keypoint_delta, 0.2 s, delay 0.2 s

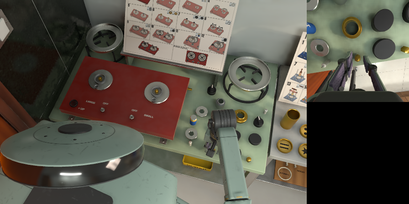R 176 1130 431, 0 100 0, 89 0 -46, 30. Base. Camera 1918, -4 87 49, 100 5 0

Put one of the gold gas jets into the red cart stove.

R500506500500500500500500500 B500500500
